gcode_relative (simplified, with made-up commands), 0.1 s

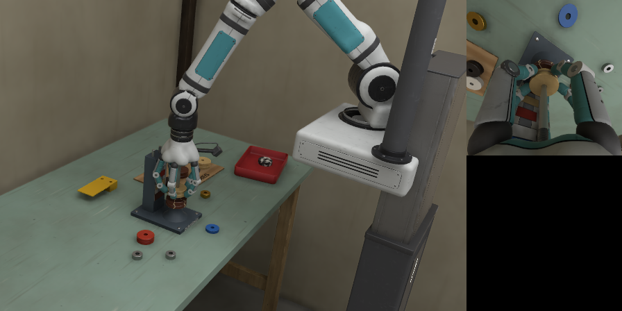R 458 262 100, 0 0 -100, 28 96 0, 48, tips 0 -32 148, 30 -10 148, 18 26 148, -18 27 147, -31 -10 147. Camera -268 1315 789, 43 -80 -41, -85 -52 12

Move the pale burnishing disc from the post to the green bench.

G91 G1 X0.8 Y0.0 Z0.1 A-0.1 B0.0 C-0.5 S32.3
M100 (thumb) 0.0 3.2 -1.7
M100 (index) -5.0 2.1 -1.9
M100 (middle) -2.1 -4.1 -1.8
M100 (ring) 2.1 -4.9 -1.9
M100 (little) 3.9 1.3 -2.3
